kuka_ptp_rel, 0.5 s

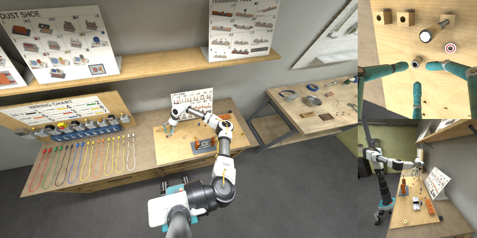R joints 75 34 -85 77 -80 77 -24, 546 -28 83, -15 35 -93, -47 -85 -24, 36, tips 0 -24 200, 20 12 199, -22 12 200. Torso joints 433. Base. Camera 52 -22 1084, 53 -11 -84, -21 -98 0

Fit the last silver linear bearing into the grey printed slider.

PTP_REL {A1 7.07, A2 -7.08, A3 -5.38, A4 3.01, A5 -9.25, A6 5.23, A7 12.27}
GRIP(32.0)
SET_thumb({thumb_x 0.0, thumb_y 1.5, thumb_z -0.1})
SET_index({index_x -0.6, index_y -0.5, index_z 0.5})
SET_middle({middle_x 2.2, middle_y -1.2, middle_z -0.3})
